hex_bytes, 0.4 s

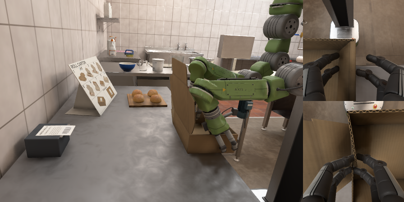R 225 381 900, -1 100 0, 11 0 -99, 0, tips 17 -1 142, 18 12 146, -18 4 142, -18 -9 145. L 307 394 651, 48 88 5, 9 1 -100, 62, tips 18 36 136, 18 -41 143, -18 -43 142, -18 13 131. Base. Camera 404, 2 33 95, 100 -5 0

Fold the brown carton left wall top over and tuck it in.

800800800800800800FFF8008008008008008008008008008008008008048038027ED81C7F68F38007E480580084680280084A7FB8007D37EC800800800
